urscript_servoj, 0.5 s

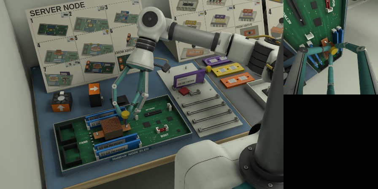R joints 79 24 -73 79 -66 91 98, 472 85 914, -48 47 -74, -53 53 67, 17, tips 0 -6 198, 17 10 199, -16 9 199. Torso joints 273. Camera -167 242 1575, 71 -23 -66, -33 -94 -2
servoj([1.3775, 0.4250, -1.2811, 1.3732, -1.1474, 1.5825, 1.7171])
rq_move(231)
set_thumb([0.000, -0.006, 0.198])
set_index([0.017, 0.010, 0.199])
set_middle([-0.016, 0.009, 0.199])
set_torso([0.273])

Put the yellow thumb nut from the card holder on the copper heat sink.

servoj([1.3882, 0.4248, -1.2881, 1.3874, -1.1674, 1.5767, 1.7298])
rq_move(252)
set_thumb([0.000, 0.000, 0.196])
set_index([0.003, 0.005, 0.194])
set_middle([0.000, 0.003, 0.193])
